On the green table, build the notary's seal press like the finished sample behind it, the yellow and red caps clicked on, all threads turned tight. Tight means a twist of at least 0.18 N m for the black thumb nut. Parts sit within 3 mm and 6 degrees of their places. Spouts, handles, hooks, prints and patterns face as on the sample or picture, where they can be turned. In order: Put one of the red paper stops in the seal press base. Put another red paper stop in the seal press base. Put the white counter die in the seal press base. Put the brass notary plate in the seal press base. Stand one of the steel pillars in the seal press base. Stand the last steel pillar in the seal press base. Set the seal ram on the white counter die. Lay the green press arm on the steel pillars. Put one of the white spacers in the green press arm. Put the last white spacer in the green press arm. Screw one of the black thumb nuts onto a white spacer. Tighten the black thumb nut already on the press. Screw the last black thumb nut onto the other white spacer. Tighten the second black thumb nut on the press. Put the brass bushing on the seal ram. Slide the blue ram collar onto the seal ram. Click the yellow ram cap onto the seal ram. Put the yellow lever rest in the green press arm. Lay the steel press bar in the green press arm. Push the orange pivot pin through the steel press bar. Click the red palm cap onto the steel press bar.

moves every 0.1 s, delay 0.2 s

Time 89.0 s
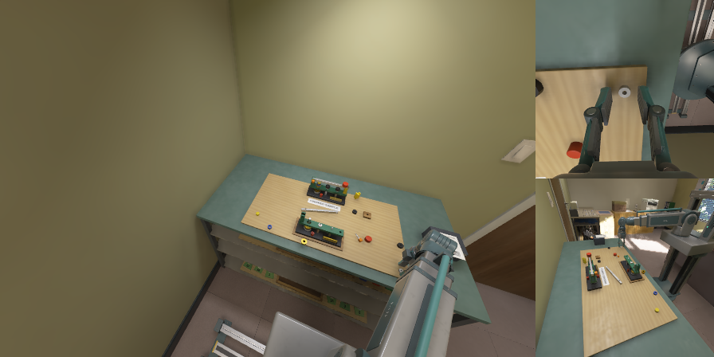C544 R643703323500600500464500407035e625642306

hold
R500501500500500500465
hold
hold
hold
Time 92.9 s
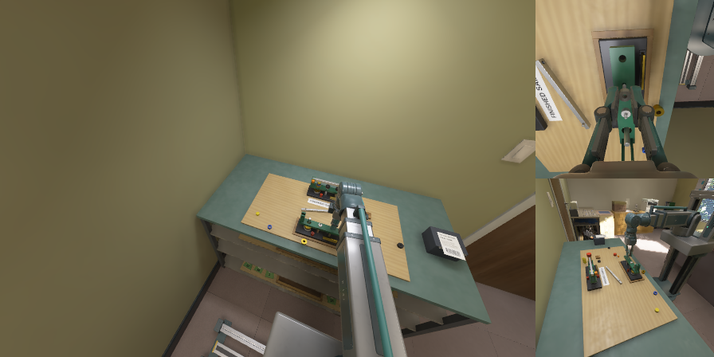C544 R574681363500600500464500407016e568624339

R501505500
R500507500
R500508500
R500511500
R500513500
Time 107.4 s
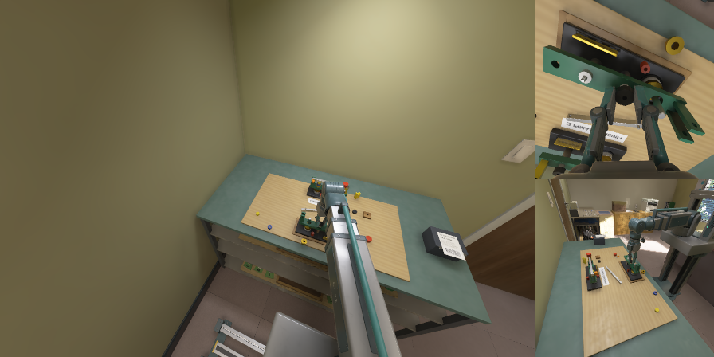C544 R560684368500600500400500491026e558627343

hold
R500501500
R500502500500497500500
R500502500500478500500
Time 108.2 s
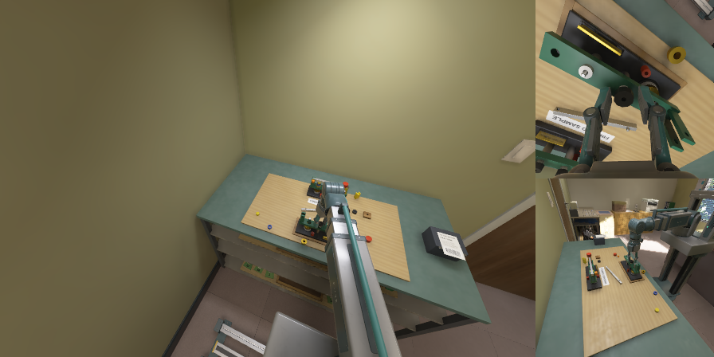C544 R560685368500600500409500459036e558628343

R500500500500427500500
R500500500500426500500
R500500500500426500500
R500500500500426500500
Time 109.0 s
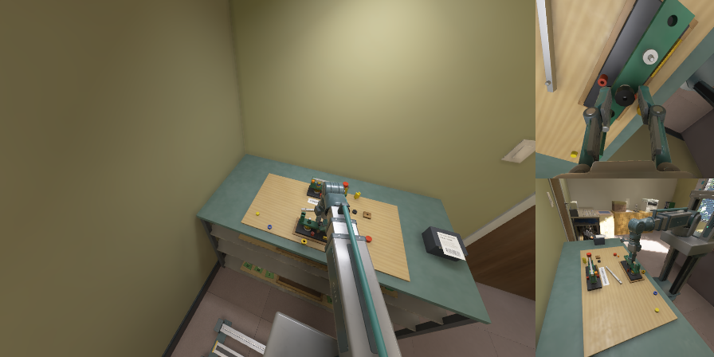C544 R560685369500600500540500408036e558628344

R500500500500426500500
R500500500500426500500
R500500500500426500500
R500500500500426500500
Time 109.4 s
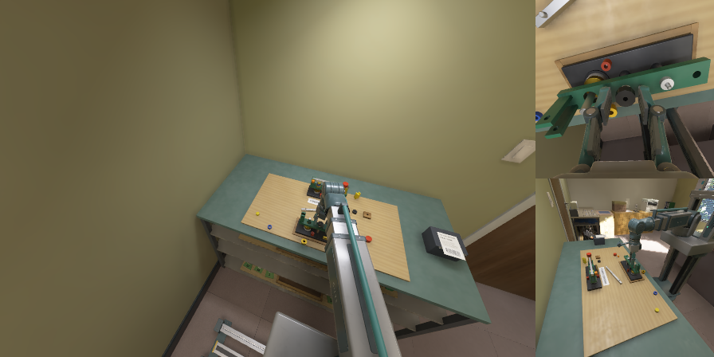C544 R560685368500600500593500464036e558628344

R500500500500426500500
R500500500500427500500
R500500500500427500500
R500500500500426500500
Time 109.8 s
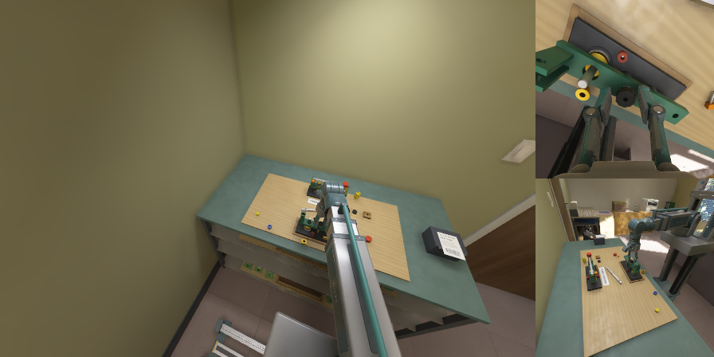C544 R560685368500600500592500540036e558628344

R500500500500426500500
R500500500500426500500
R500500500500426500500
R500500500500426500500
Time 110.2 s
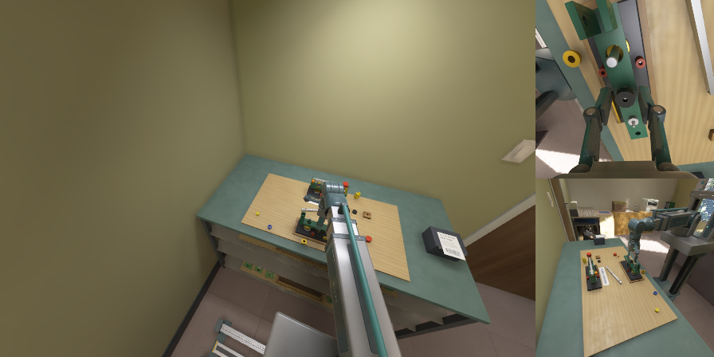C544 R560685368500600500537500593036e558628344

R500500500500426500500
R500500500500426500500
R500500500500426500500
R500500500500426500500
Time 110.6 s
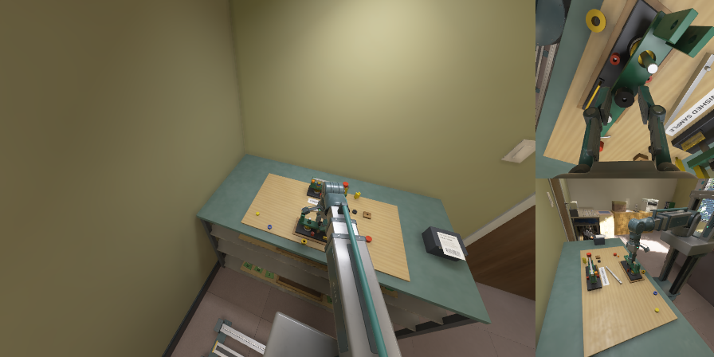C544 R560685369500600500460500592036e558628344

R500500500500430500500
R500500500500448500500
R500500500500469500500
hold
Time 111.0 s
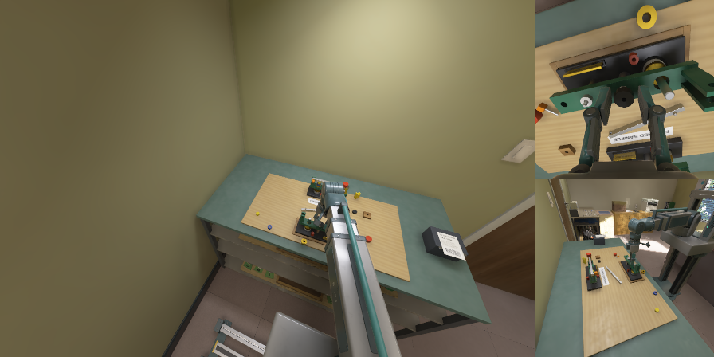C544 R560685369500600500409500541036e558628344

R500500500500495500464
hold
hold
R500500500
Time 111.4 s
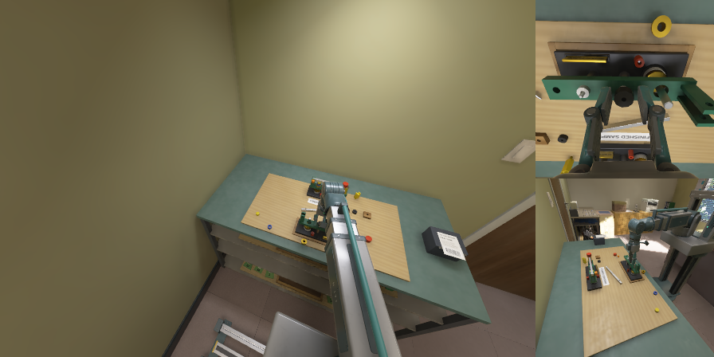C544 R560685368500600500405500530027e558628344

hold
hold
R500500500500504501500
R499500500500522501500
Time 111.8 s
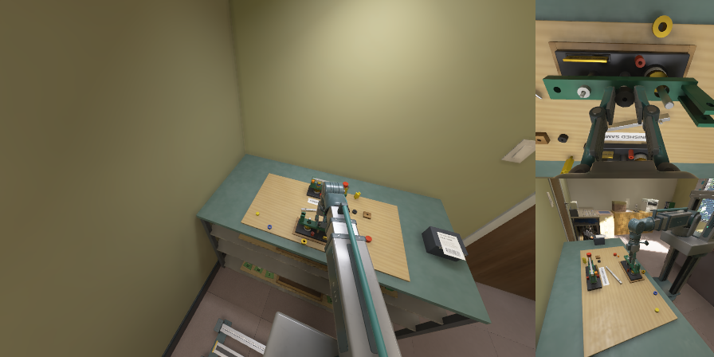C544 R560685368500600500405500530025e558628344

R499500500500543501500
R499500500501560501500
R499500500501569500500
R500500500501572500500
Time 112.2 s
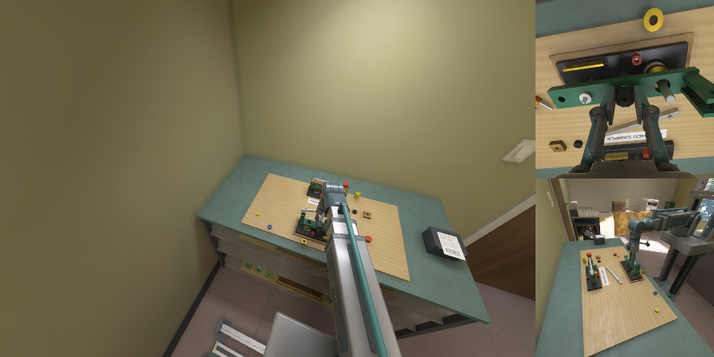C544 R560685368500600500420500560025e558628344

R500500500501574500500
R500500500501574500500
R500500500501574500500
R500500500501574500500
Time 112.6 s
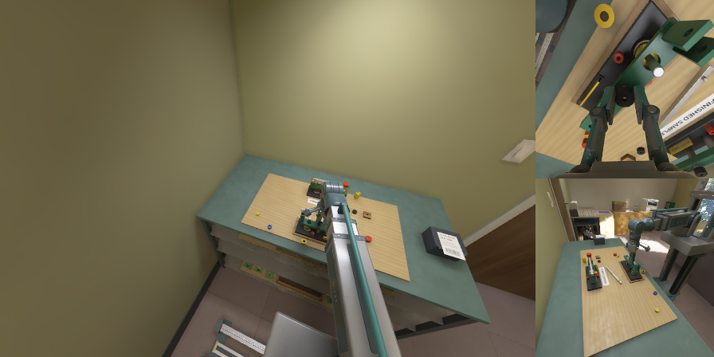C544 R560685368500600499484501599025e558628344

R500500500501574500500
R499500500501574500500
R499500500501574500500
R499500500501574499500
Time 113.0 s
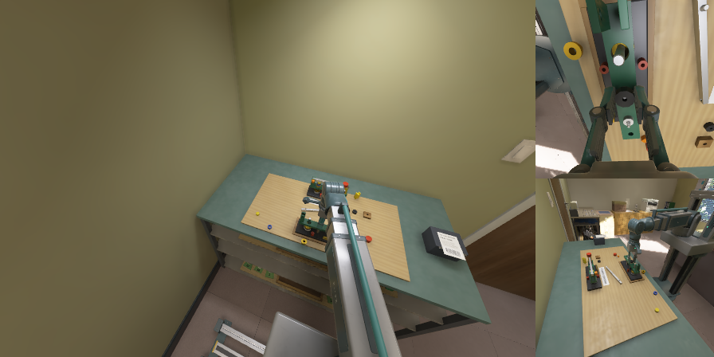C544 R560685368500600499559501581025e558628344

R500500500501574499500
R500500500501574499500
R500500500500574499500
R499500500500574499500
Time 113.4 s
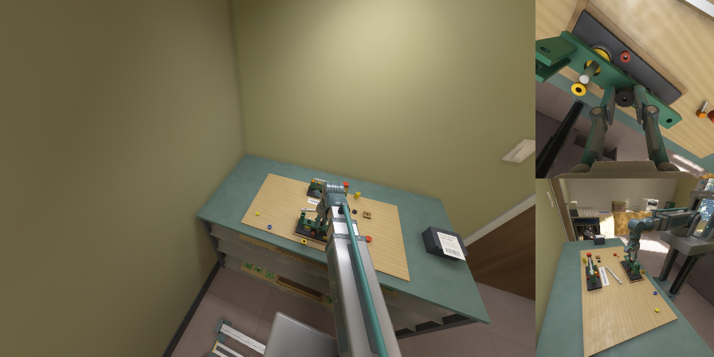C544 R560685369499600500599501515025e558628344

R499500500500574499500
R499500500500574499500
R499500500500574499500
R499500500499574499500
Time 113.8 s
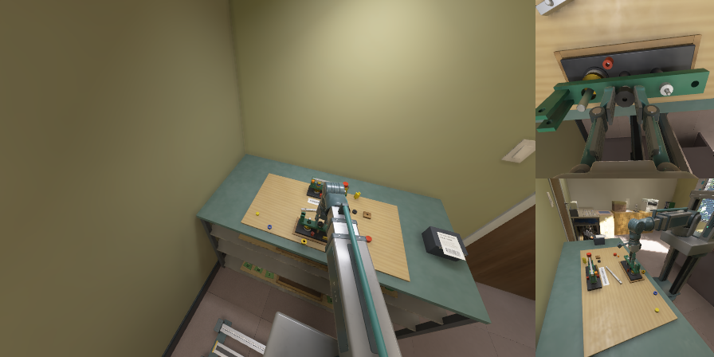C544 R560685369499600500581501441025e558628343

R499500500499574500500
R499500500499574500500
R499500500499574500500
R499500500499574500500
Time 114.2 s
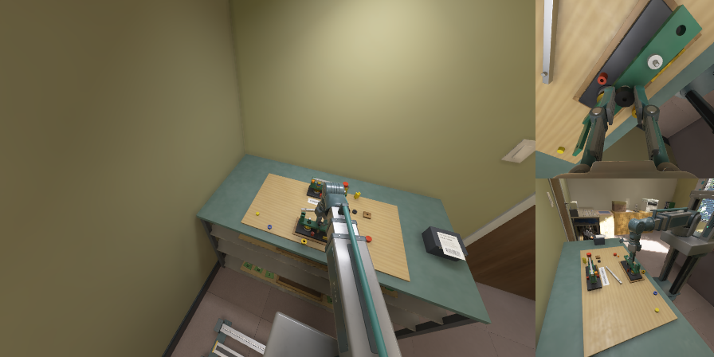C544 R560685369500600501515501401025e558628343

R499500500499574500500
R499500500499573501500
R499500500499573501500
R499500500499574501500
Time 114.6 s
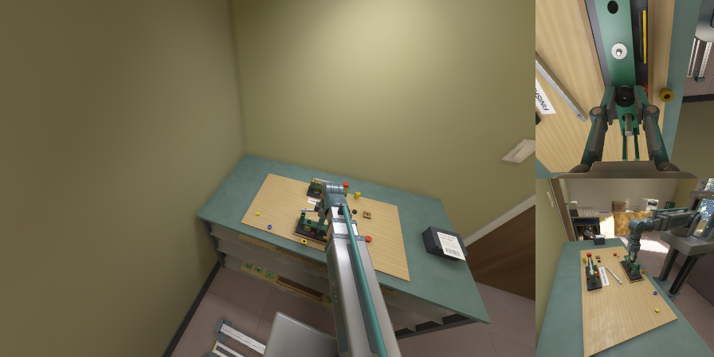C544 R561685368501600501441501419025e558628343

R499500500500571501500
R499500500500552501500
R499500500500531501500
hold
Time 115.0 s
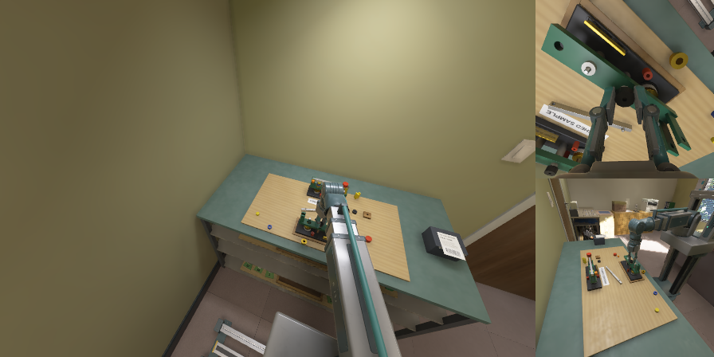C544 R560685368501600500402501480025e557628343

hold
hold
hold
R499500500500500501511
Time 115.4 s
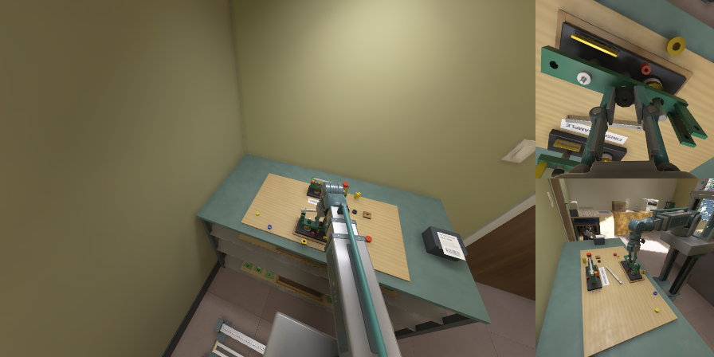C544 R560685368501600500400501492025e557628343

hold
hold
R499500500500499501500
hold
hold
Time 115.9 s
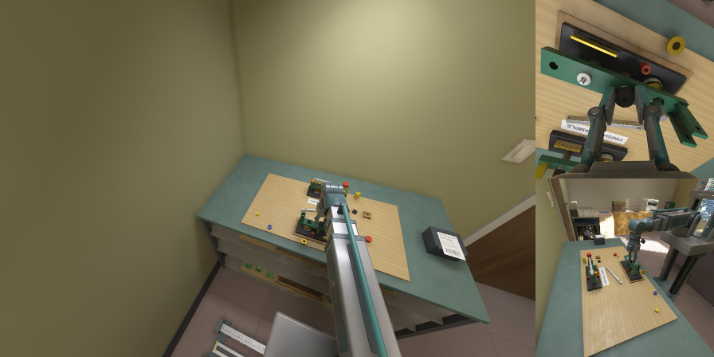C544 R560686368500600500400500492036e557628343

R501500500500496500500
R501500500500478500500
R500500500500457500500
R500500500500440500500
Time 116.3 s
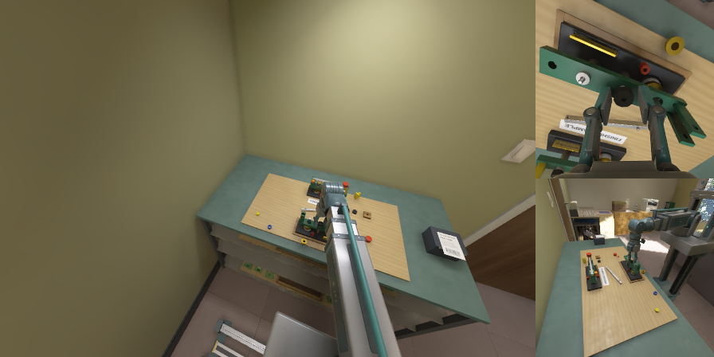C544 R560685368500600500401500489036e558628343

R500500500500431500500
R500500500500428500500
R500500500500427500500
R500500500500426500500
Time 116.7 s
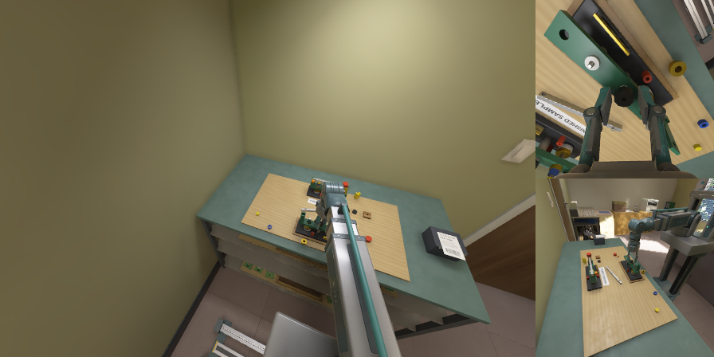C544 R560685368500600500424500435036e558628343

R500500500500426500500
R500500500500426500500
R500500500500426500500
R500500500500426500500
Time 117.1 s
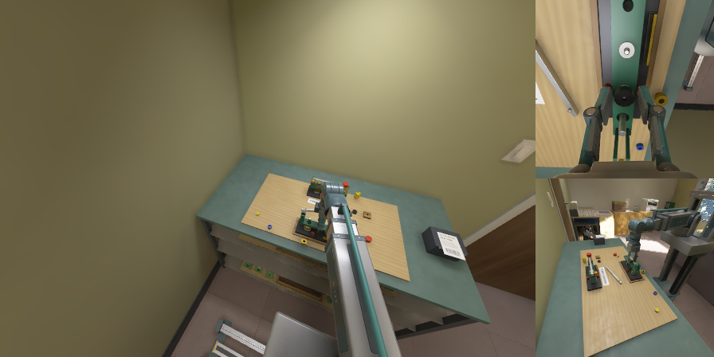C544 R560685368500600500492500400036e558628343

R500500500500426500500
R500500500500426500500
R500500500500426499500
R500500500500426499500
